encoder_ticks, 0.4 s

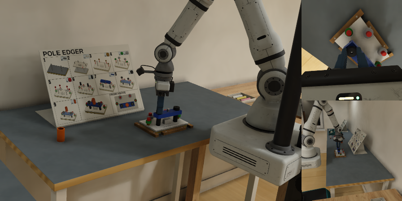R joints -30 22 130 0 29 163, 402 198 87, 0 0 -100, 73 -68 0, 22. Torso joints 510. Base. Camera -563 1262 614, 65 -68 -33, -70 -71 8
1705,2297,3522,2046,2372,3904,22,510,0,0,2048

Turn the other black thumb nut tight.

1705,2298,3521,2046,2372,3904,32,510,0,0,2048
